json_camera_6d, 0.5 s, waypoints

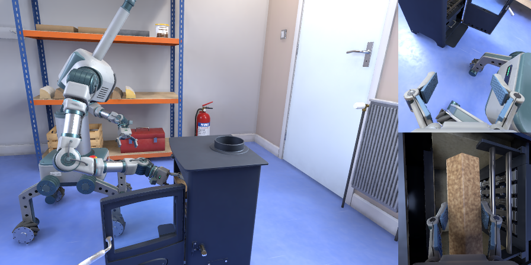R -77 248 1178, 91 41 -9, -39 91 15, 57. L -435 86 1555, 37 77 -53, -77 -7 -64, 96. Base. Camera 946, 3 -96 -28
{"right": {"position": [-0.077, 0.248, 1.178], "rotation": [-0.145, 0.098, -0.985, -0.390, 0.909, 0.147], "gripper": 0.057}, "left": {"position": [-0.435, 0.086, 1.555], "rotation": [0.525, -0.640, -0.561, -0.767, -0.070, -0.637], "gripper": 0.096}, "base": [0.000, 0.000, 0.000]}

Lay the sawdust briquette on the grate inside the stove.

{"right": {"position": [0.017, 0.272, 1.203], "rotation": [-0.129, 0.080, -0.988, -0.427, 0.895, 0.128], "gripper": 0.047}, "left": {"position": [-0.436, 0.086, 1.556], "rotation": [0.525, -0.641, -0.561, -0.768, -0.071, -0.637], "gripper": 0.096}, "base": [0.000, 0.000, 0.000]}
